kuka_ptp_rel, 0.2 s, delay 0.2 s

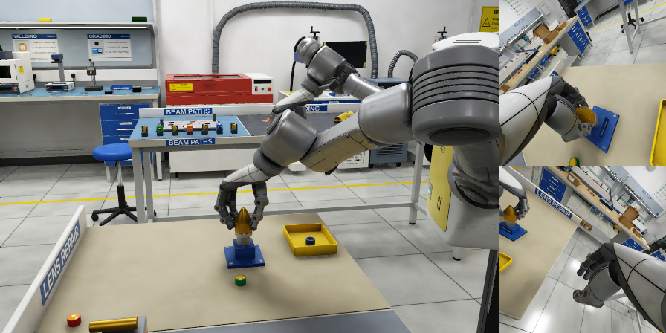R joints 98 61 -58 116 -97 87 -116, 510 -80 1012, 0 0 -100, 97 25 0, 30, tips 15 28 134, 25 74 135, 7 74 135, -11 75 131. L joints 121 85 -123 136 65 -42 68, 568 249 907, 0 0 -100, -95 30 0, 29, tips 15 -29 134, 25 -74 135, 6 -74 135, -11 -69 131. Torso joints 524. Camera 395 1100 1282, 18 -94 -28, -98 -18 0

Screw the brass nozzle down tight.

R: GRIP(29.8)
L: PTP_REL {A1 0.25, A2 -0.39, A3 1.24, A4 -2.89, A5 14.76, A6 2.42, A7 -20.68}
L: GRIP(14.7)
L: SET_thumb({thumb_x 0.0, thumb_y 1.1, thumb_z 0.5})
L: SET_index({index_x 0.0, index_y -1.2, index_z 0.1})
